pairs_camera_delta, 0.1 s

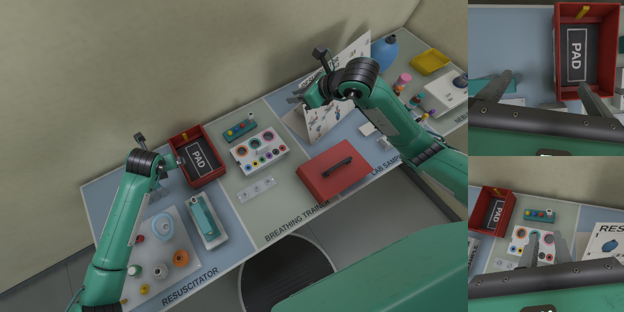R 185 -185 688, -47 -5 88, 63 -72 29, 25. L -238 39 786, -2 9 100, 95 -30 5, 110. Base. Camera 895, -5 -41 -91

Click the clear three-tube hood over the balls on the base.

R: position x=+0 y=+0 z=+0 | L: position x=-41 y=+34 z=-16 rotation rx=-3.2 ry=-3.0 rz=-6.1 | base forward=+0 left=+0 turn_left=+0.0
